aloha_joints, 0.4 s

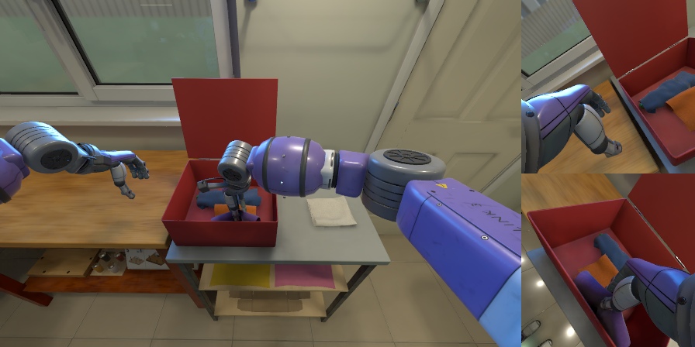R joints 81 9 -93 81 62 -73 54, 434 72 961, -34 -13 -93, 87 34 -36, 0, tips 15 38 126, 21 53 126, 4 54 126, -12 45 121. L joints 76 75 -77 105 65 -51 38, 472 340 1056, 0 -8 -100, -100 1 0, 60, tips 15 -10 124, 21 -85 126, 4 -84 125, -13 -85 121. Torso joints 541. Base. Head 0 42. Camera 85 0 1442, 74 0 -67, 0 -100 0
[1.318, 1.316, -1.338, 1.834, 1.139, -0.882, 0.659, 0.62, 0.015, -0.010, 0.124, 0.021, -0.085, 0.126, 0.004, -0.084, 0.125, -0.013, -0.085, 0.121, 1.412, 0.163, -1.618, 1.410, 1.086, -1.273, 0.948, 0.00, 0.015, 0.038, 0.126, 0.021, 0.053, 0.126, 0.004, 0.054, 0.126, -0.012, 0.045, 0.121, 0.541, 0.000, 0.000, 0.000, -0.001, 0.731]

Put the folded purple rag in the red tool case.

[1.318, 1.316, -1.338, 1.834, 1.139, -0.882, 0.659, 0.62, 0.015, -0.009, 0.124, 0.021, -0.084, 0.126, 0.004, -0.084, 0.125, -0.013, -0.085, 0.121, 1.392, 0.119, -1.614, 1.298, 1.083, -1.250, 0.929, 0.00, 0.017, 0.062, 0.116, 0.020, 0.038, 0.120, 0.005, 0.046, 0.122, -0.012, 0.044, 0.121, 0.541, 0.000, 0.000, 0.000, -0.001, 0.731]
